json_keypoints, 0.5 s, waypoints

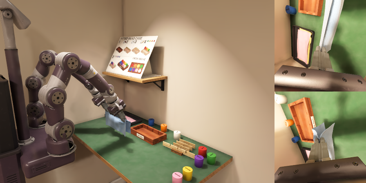R 448 -153 158, 48 0 -88, -88 1 -48, 3. L 446 26 173, 49 0 -87, -87 0 -49, 2. Base. Camera -219 -1086 613, 62 75 -24, 77 -64 0
{"right": {"points": [389.9, -153.1, 262.7, 457.8, -153.2, 163.0, 437.7, -153.0, 152.0]}, "left": {"points": [386.7, 26.3, 276.9, 436.4, 26.0, 167.1, 455.7, 25.9, 178.1]}, "base": [0.0, 0.0, 0.000]}

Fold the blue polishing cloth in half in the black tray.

{"right": {"points": [426.3, -73.9, 259.9, 503.0, -73.1, 167.2, 486.6, -73.2, 155.7]}, "left": {"points": [421.6, 105.5, 275.3, 484.2, 105.9, 172.4, 500.4, 105.9, 184.2]}, "base": [0.0, -0.2, 0.000]}
